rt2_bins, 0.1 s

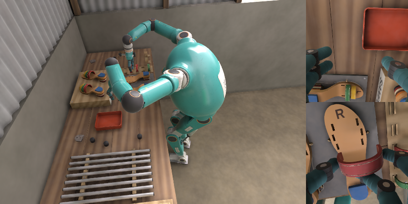R 471 -122 124, 1 0 -100, 20 -98 0, 34, tips 0 -34 145, 12 43 147, -12 -8 142. L 385 294 200, -1 0 -100, 95 32 -1, 73, tips 0 46 145, 12 -44 146, -12 -44 147. Base. Camera -45 1010 956, 21 -67 -71, -97 -25 -4

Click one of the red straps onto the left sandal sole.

0 120 147 128 128 128 128 216 128 128 128 128 128 128 128 128 128 128 128 128 128 128 128 108 128 128 128 128 128 128 128 128 128 128 128 128
